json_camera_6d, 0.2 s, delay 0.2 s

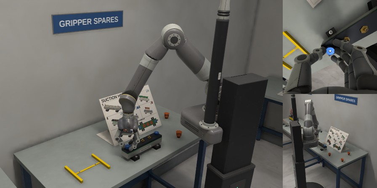R -77 283 1599, -4 93 37, 99 -1 13, 23, tips 0 -23 176, 30 18 176, 0 23 179, -30 15 177. Base. Camera 1799, 3 -93 -37
{"arm": {"position": [-0.077, 0.283, 1.599], "rotation": [-0.128, -0.371, 0.920, 0.991, -0.012, 0.133], "gripper": 0.023, "thumb": [0.000, -0.023, 0.176], "index": [0.030, 0.018, 0.176], "middle": [0.000, 0.023, 0.179], "ring": [-0.030, 0.015, 0.177]}, "base": [0.000, 0.000, 0.000]}

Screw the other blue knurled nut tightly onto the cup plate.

{"arm": {"position": [-0.077, 0.281, 1.600], "rotation": [-0.076, -0.372, 0.925, 0.996, 0.007, 0.084], "gripper": 0.008, "thumb": [0.000, -0.018, 0.174], "index": [0.030, 0.017, 0.176], "middle": [0.000, 0.018, 0.177], "ring": [-0.030, 0.014, 0.177]}, "base": [0.000, 0.000, 0.000]}
